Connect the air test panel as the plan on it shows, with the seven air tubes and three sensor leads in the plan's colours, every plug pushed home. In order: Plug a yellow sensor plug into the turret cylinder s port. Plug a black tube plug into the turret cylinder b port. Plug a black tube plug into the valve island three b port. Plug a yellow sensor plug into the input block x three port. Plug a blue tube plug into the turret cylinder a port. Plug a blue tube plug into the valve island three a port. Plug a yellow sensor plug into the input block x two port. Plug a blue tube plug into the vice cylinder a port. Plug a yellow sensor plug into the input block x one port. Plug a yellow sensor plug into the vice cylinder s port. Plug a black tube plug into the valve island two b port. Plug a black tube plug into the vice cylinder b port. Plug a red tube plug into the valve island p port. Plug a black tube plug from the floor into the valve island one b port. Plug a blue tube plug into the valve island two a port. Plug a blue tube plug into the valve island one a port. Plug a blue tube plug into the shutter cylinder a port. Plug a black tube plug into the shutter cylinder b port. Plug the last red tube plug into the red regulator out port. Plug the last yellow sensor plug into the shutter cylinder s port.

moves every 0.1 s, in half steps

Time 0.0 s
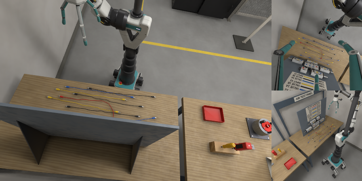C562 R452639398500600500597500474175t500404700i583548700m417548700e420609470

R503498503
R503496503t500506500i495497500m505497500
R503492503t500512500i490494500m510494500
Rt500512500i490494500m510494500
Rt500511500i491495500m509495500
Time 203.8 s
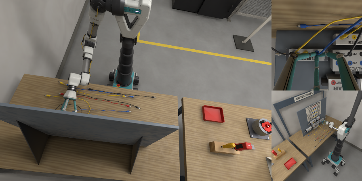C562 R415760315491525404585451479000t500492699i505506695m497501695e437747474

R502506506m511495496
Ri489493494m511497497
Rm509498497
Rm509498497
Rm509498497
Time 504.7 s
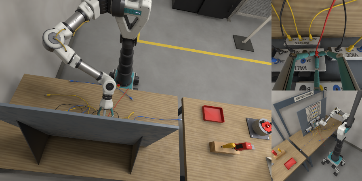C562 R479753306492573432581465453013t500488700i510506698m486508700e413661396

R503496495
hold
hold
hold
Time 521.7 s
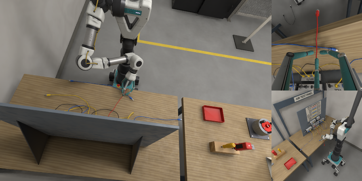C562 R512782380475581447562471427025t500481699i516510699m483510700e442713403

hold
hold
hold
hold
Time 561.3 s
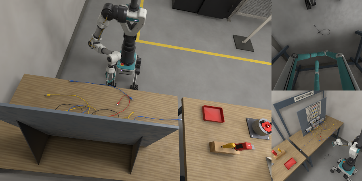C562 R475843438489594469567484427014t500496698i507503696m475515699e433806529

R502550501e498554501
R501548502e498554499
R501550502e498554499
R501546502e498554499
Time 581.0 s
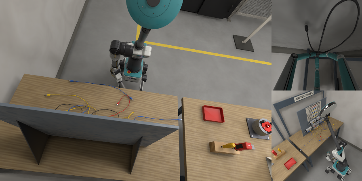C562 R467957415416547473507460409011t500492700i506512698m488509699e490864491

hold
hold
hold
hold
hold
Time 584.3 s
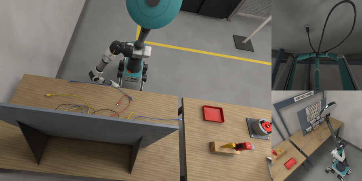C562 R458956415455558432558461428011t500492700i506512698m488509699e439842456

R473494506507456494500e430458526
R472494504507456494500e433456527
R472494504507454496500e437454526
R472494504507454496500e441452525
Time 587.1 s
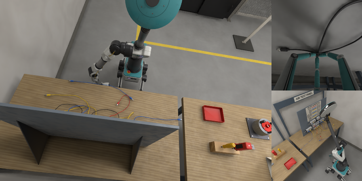C562 R478986430521579442595469492011t500492700i506512698m488509699e435844468

hold
hold
hold
hold
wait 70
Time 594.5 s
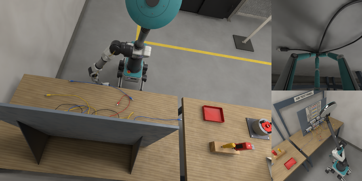C562 R478986430521579442595469492011t500492700i506512698m488509699e435844468

Rt500493500i505497502m500498501
Rt500486499i511499502m495501501
Rt500486499i512498502m494502501
Rt500493500m496502501
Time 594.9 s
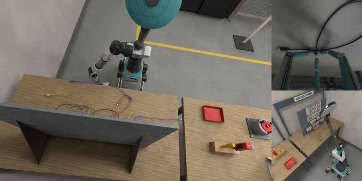C562 R478986430521579442595469492025t500479699i516510700m484509700e435844468

Rt500501501i501500500m499500500
hold
Re505500490
Rt500501500i499500500e509500479
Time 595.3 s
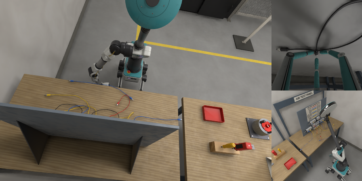C562 R478986430521579442595469492026t500480700i517510700m483509700e435844468

Re515500465
Re517500458
Re521500457
Re523500456
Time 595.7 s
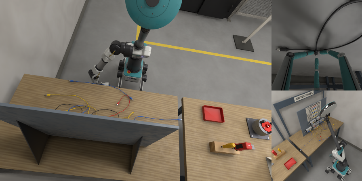C562 R479986430521579442595469492025t500481700i517510700m483509700e437843462

Re525500457
R500488500e516496460
R499472498e495482468
R499456496501506502500
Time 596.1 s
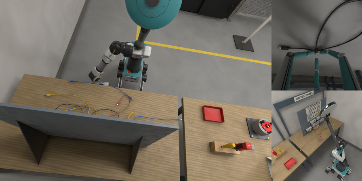C562 R478983430521579442595469492025t500481700i517510700m483509700e439842455

R491448490501516502500
R487450483500530500500
R483458476500538500500
R479466471500544500500e483488505
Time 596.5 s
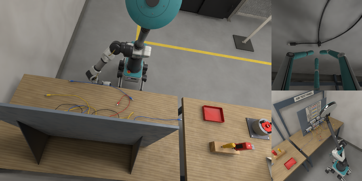C562 R475976427510579440592469475025t500481700i517510700m483509700e433837455

R479470469500546500500e488492503
R479472469500546500500e492494502
R479472469500546500500e493496504
R477474469500548500500e495498504
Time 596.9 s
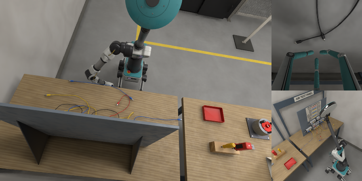C562 R470971421494580440582469451025t500481700i517510700m483509700e431836455

R477474471500548500500e499500502
R479480477499546502500e505506503
R480488487497546503500e514514506
R481498499495546505500
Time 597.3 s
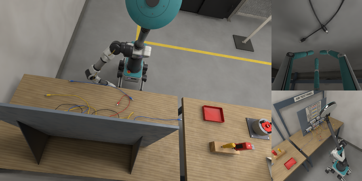C562 R465969418477579444565470430025t500481700i517510700m483509700e431836456

R481508507493546506500
R481514514494546508500
R482516516494546508500
R482514516494546508500e543536513
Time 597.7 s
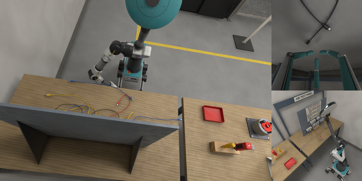C562 R461971420459576450545469416025t500481700i517510700m483509700e436842459

R480514516494546508500e545534510
R480516516495546510500e546532508
R482516516496546509500
R484516515496544509500
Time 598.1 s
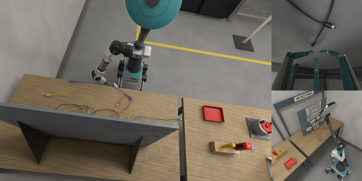C562 R457974423445573460525468409025t500481700i517510700m483509700e444847461

R483512513498538509500
R487510512498530507500
R490506507499522504500
R495502504499514502500
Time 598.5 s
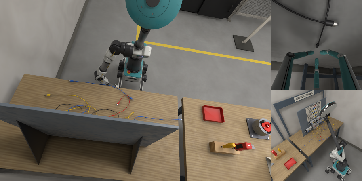C562 R453976426434570471507468406025t500481700i517510700m483509700e449851462

R497500503501508502500
hold
hold
hold
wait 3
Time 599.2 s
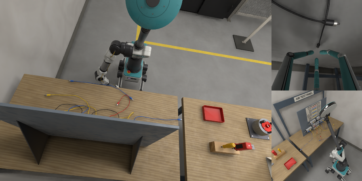C562 R453976427433570473505468405025t500481700i517510700m483509700e450852462

R499504496500504500500t500502499i498499499m502499499
R496512493500510500500t500507498i492495497m508496497
R492524488498518501500t500503500i498499500m502499500
R490532486498522501500t500504499i495497499m505498499
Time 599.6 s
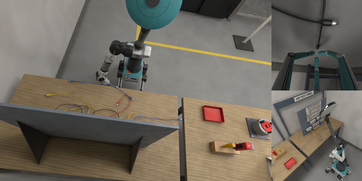C562 R452978426432570476500468405014t500486699i512507698m488506698e453853462

R490538486500520500500t500498501i502501502m498501502
R493542490500516500500i502501501
R496534493
R499524498m499501500
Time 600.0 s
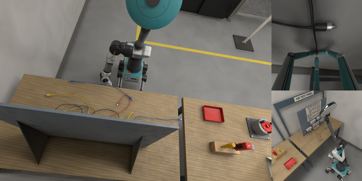C562 R451986424430569484490468406018t500484700i514508700m487507700e463856462

R500512500
R500506500
hold
hold
hold
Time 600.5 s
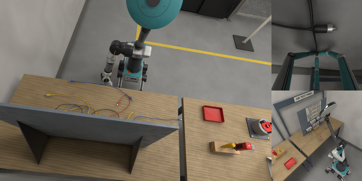C562 R451987424430569484490468406017t500485699i512509699m486508700e465857462

Rt500498501i503499501
Ri503498501
Rt500497502i504498501
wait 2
Rt500496501
Ri505497501
Rt500514497i484488493
Rt500515497
Rt500513498i487492495
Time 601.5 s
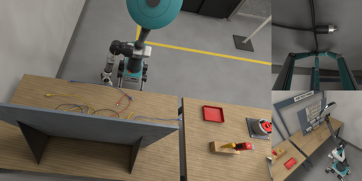C562 R451987425430569484490468406013t500489699i507508698m486508700e465857462

Rt500509498i493489496
Rt500508499i496487497
Rt500508498i497487497
Rt500508498i497488497
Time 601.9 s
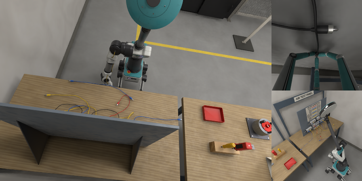C562 R451987425430569484490468406012t500489700i506509698m486508700e465857462

hold
Rt500508498i496489497
hold
Rt500507498
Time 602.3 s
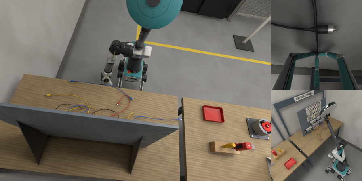C562 R451987425430569484490468406013t500489700i508508698m486508700e465857462

Ri496489497
Rt500506499
hold
Ri495490497
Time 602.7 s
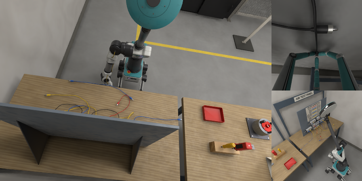C562 R451987425430569484490468406013t500488700i509507698m486508700e465857462

Rt500506499
hold
R499500496
R499496496t500505499i494491497
R499484496
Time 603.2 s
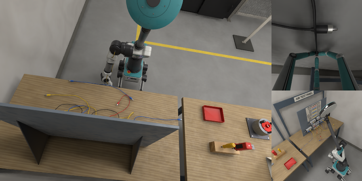C562 R451987425430569484490468406014t500488700i509507698m486508700e465857462

R499470496
R499454498t500507499
R500446500t500508499
R500452500
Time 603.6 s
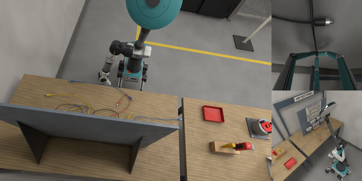C562 R451981424430570483490468406013t500487701i509507698m486508700e457854462

R500464500
hold
R500488500
hold
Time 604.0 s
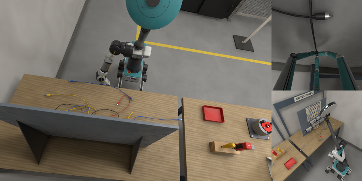C562 R451977424430570483490468406013t500488701i509507698m486508700e453853462

hold
hold
hold
R501498502
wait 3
R500480500500494500500e486490494
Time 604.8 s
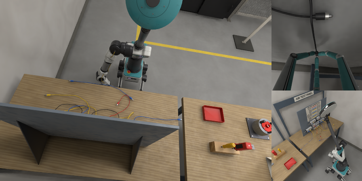C562 R451976424430570483490468406013t500488701i509507698m486508700e453853462

R499460498498488501500e463480494
R495430497498476501500e433464498
R494410500498468499500e412452504
R491392498496462499500e400440506
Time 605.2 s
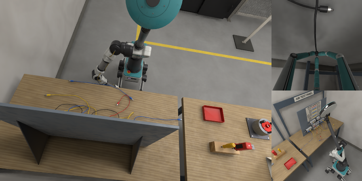C562 R450965423434570473504467406013t500488701i509507698m486508700e443847462

R493384498496458499500e400432508
R492380502496456499500e403428511
R491378505498456501500e406422514
R490380509498456501500e412418519
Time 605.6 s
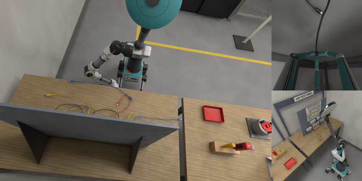C562 R450945422444570456527465410013t500488701i509507698m486508700e426835463

R489380512498456501500e415414522
R488380516498456501500
R487380520498456501500e418406557
R487380520498456501500
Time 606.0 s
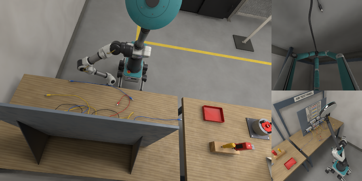C562 R449927423456570444546464419013t500488701i509507698m486508700e411819469

R488380522498456501500e429390579
R487382520498456501500e435378585
R487382520498456501500e444368587
R487382520498454501500
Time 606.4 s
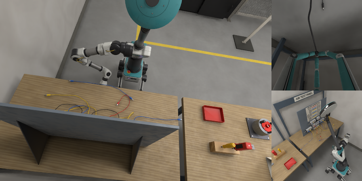C562 R447907426471570434565464433013t500488701i509507698m486508700e399799483

R489386520498456501500
R489398520498460501500
R492414515498468501500
R493436510500476500500
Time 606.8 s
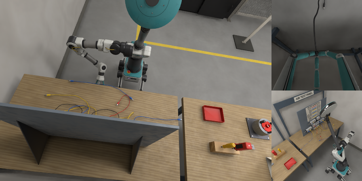C562 R446888429489570429580464452013t500488701i509507698m486508700e395775498

R496456507500484500500
R499476504
R501488502
R502494499498498499500
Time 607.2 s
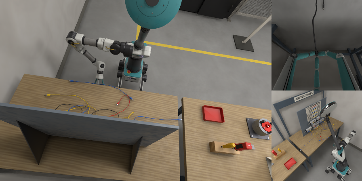C562 R446884430492570429583464456013t500488701i509507698m486508700e395767503

hold
hold
hold
hold
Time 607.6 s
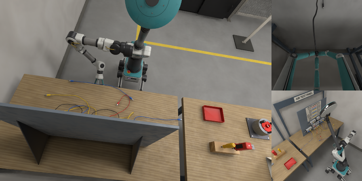C562 R446883430493569428583463457013t500488701i509507698m486508700e395767503

hold
hold
hold
hold
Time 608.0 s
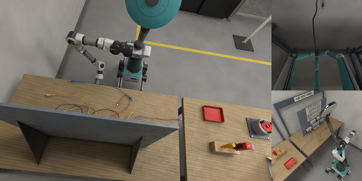C562 R446883430493569428583464457013t500488701i509507698m486508700e395767503

hold
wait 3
R501494502
R500488500e501492504
R500480500e502486506
